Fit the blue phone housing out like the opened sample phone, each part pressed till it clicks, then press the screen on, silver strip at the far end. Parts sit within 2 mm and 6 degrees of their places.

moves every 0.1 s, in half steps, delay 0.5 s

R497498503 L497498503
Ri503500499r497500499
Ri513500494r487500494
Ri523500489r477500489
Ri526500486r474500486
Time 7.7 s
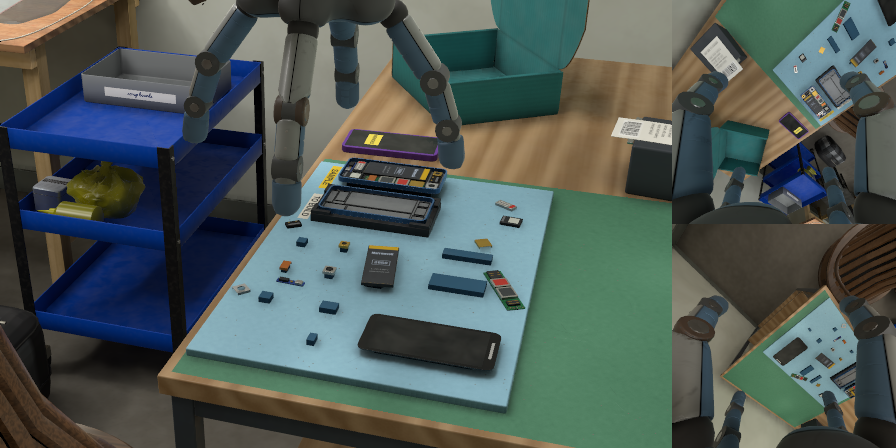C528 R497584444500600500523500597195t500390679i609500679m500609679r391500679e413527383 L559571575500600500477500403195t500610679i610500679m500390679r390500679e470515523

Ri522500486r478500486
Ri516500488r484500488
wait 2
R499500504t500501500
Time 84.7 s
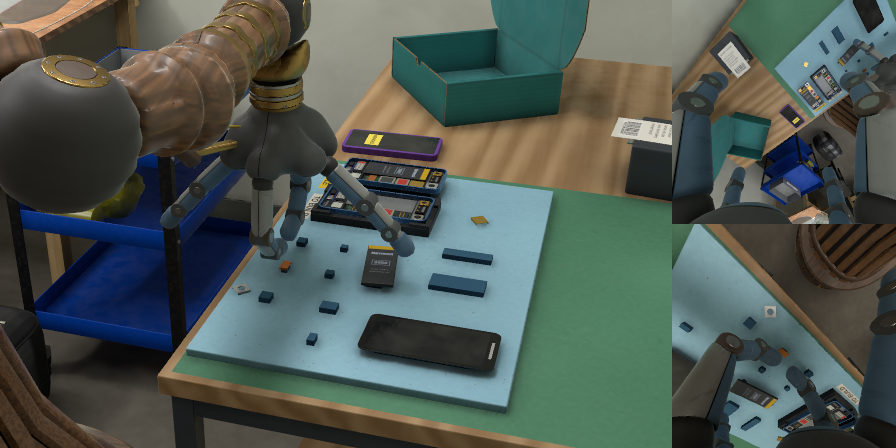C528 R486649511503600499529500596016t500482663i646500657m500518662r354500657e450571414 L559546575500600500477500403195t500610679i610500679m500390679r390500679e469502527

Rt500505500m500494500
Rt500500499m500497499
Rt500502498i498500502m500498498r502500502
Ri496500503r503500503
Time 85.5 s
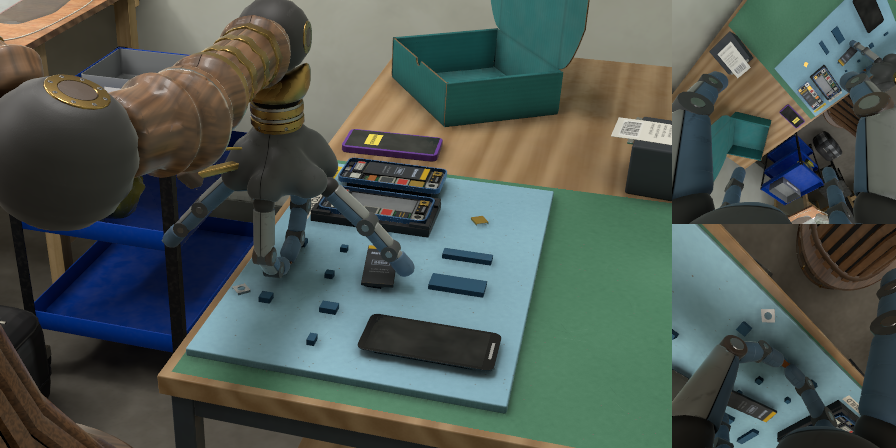C528 R486654511503600499529500596010t500485664i646500658m500515664r354500657e450574414 L559546575500600500477500403195t500610679i610500679m500390679r390500679e469502527

Ri499500501r501500501
R497492503r499500499
R499484506
R508476516e517484514
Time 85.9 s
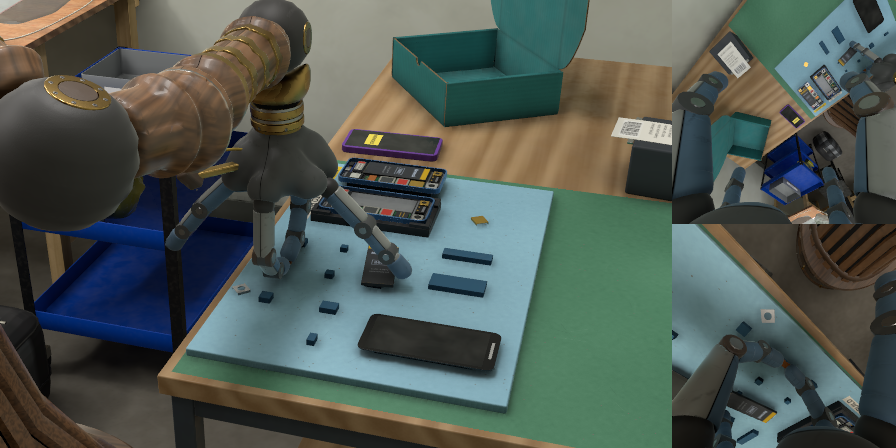C528 R486655511503600499529500596010t500485664i643500660m500515664r359500661e450574414 L559546575500600500477500403195t500610679i610500679m500390679r390500679e469502527

R519472531
R533474553
R543480570
R552486584e555494581
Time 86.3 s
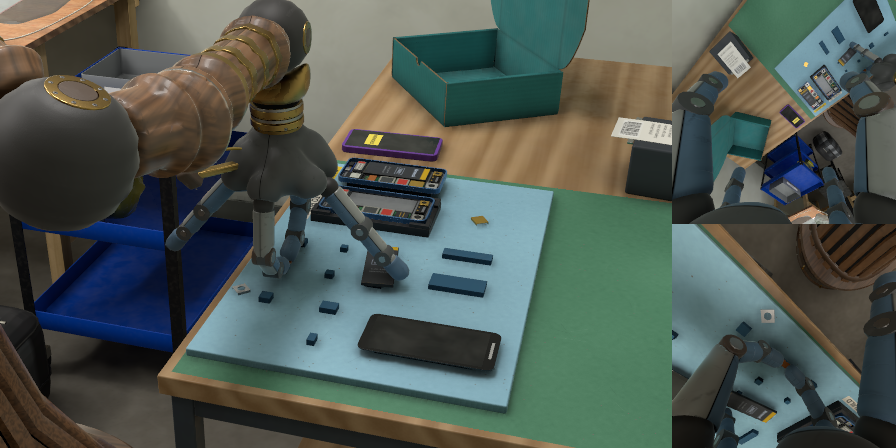C528 R486654511503600499529500596010t500485664i642500661m500515663r361500663e450574414 L559546575500600500477500403195t500610679i610500679m500390679r390500679e469502527

R557494590e554494591
R550500582e543498580
R540504565
R528504546
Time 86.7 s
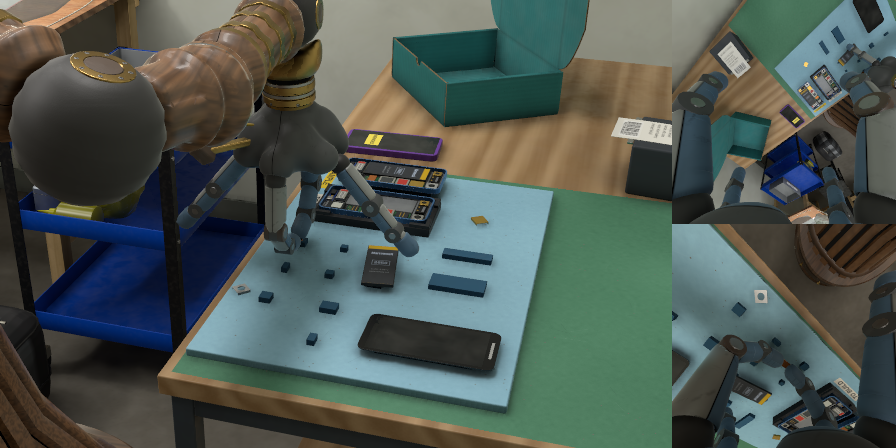C528 R491649517503600499529500596010t500485664i642500661m500515663r361500663e456571420 L558546575500600500477500403195t500610679i610500679m500390679r390500679e469502527

R518502529
R508500516
R504500507
hold
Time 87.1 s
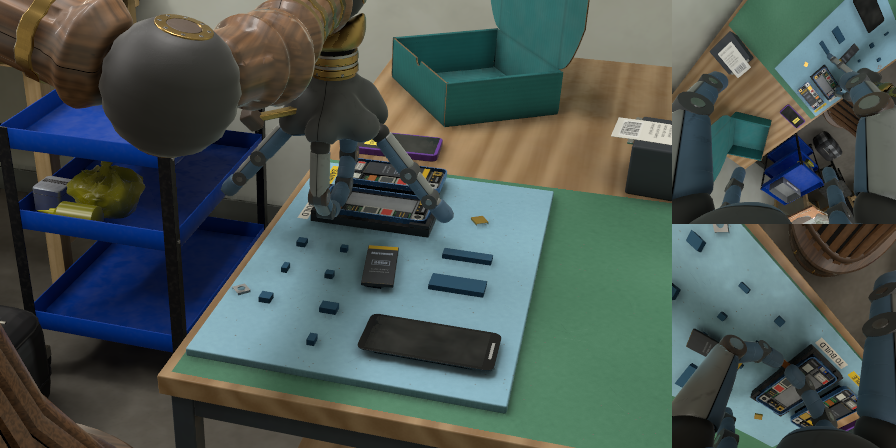C528 R504648537502600499529501596010t500486664i642500661m500515664r361500663e469570442 L559546576500600500477500403195t500610679i610500679m500390679r390500679e469502527

R498498501
hold
hold
hold
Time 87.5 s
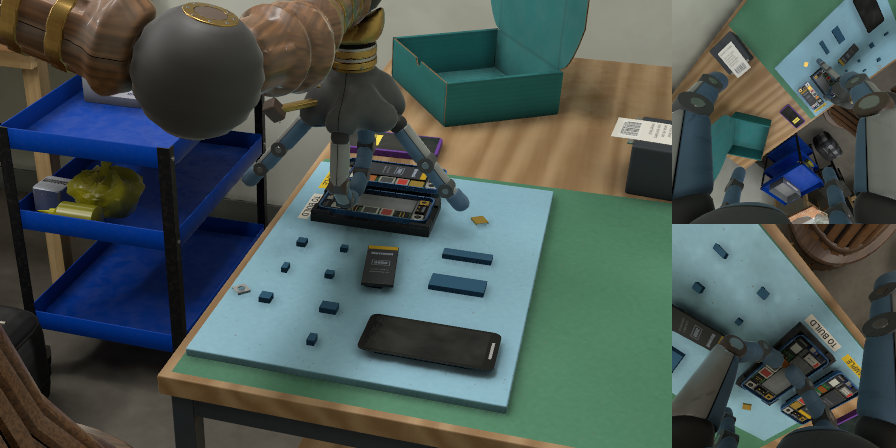C528 R508648543503600499529500596010t500486664i642500661m500515664r361500663e470571447 L559546575500600500477500403195t500610679i610500679m500390679r390500679e469502527

hold
hold
R498500500
hold
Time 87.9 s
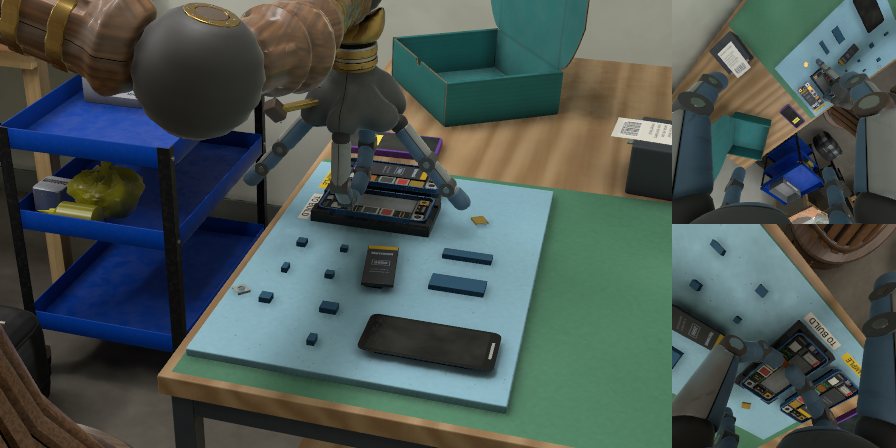C528 R508648544503600499529500596010t500486664i642500661m500515664r361500663e470571447 L559546576500600500477500403195t500610679i610500679m500390679r390500679e469502527

R498498500
R498498500
hold
R498500500
R498506500501498502500
R500512500501498504500
R500512500501498504500
R498510501t500501499r498500498
Rm500499500r499500499
Rt500499500m500501500r499500500
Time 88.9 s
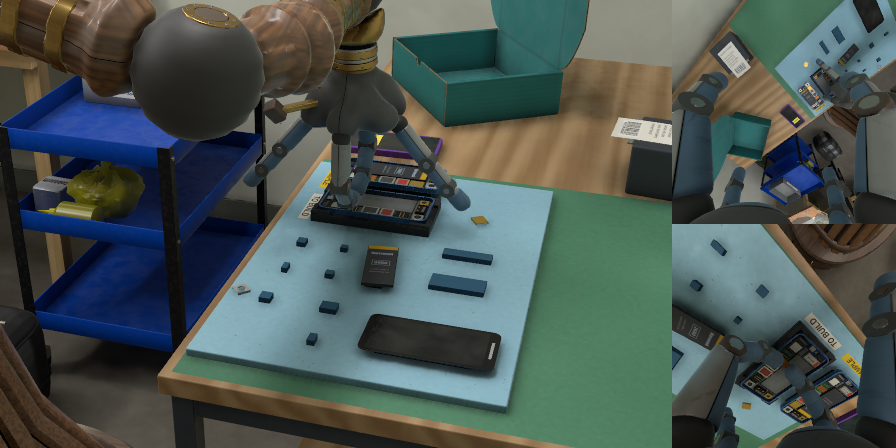C528 R508649543502600500528500596010t500486664i642500661m500515664r361500663e470571446 L559546576500600500477500403195t500610679i610500679m500390679r390500679e469502527

Rt500498501r499500499
Rt500497501m500502500
Rt500496501m500503500
Rt500496501m500503500r501500501
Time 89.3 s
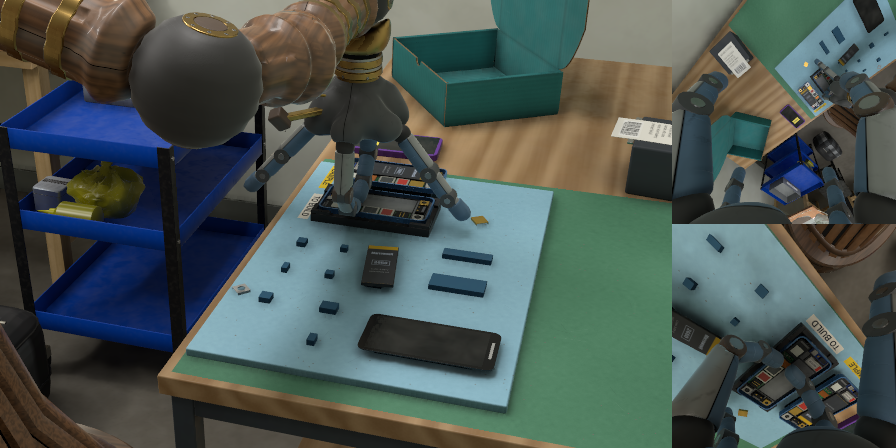C528 R508651543500600500527500596010t500486663i642500661m500516664r362500664e470573447 L559546575500600500477500403195t500610679i610500679m500390679r390500679e469502527

Rt500496501
Rt500497501r501500501
Rr499500499
Rt500498501
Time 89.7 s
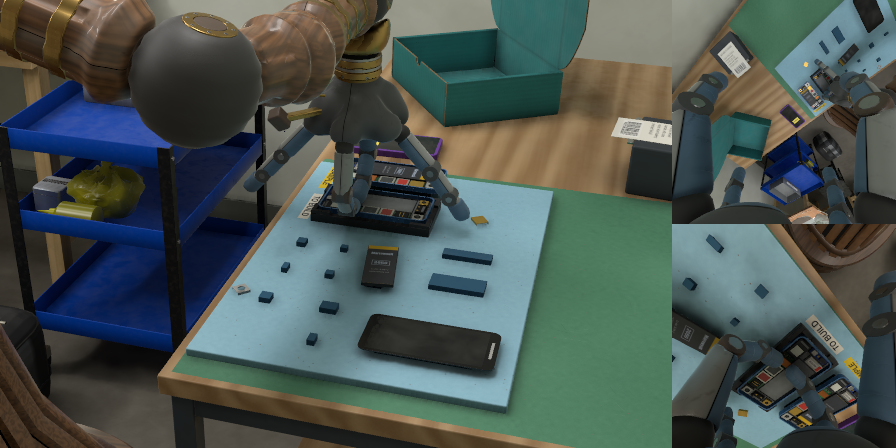C528 R508651543500600500527500596014t500484663i642500661m500517664r361500664e470573447 L559546575500600500477500403195t500610679i610500679m500390679r390500679e469502527

hold
Rr500500501
Rt500495501i501500499m500503500r499500500
R498494500t500494501i502500498r496500497
R499490498i503500497m500503499r495500496
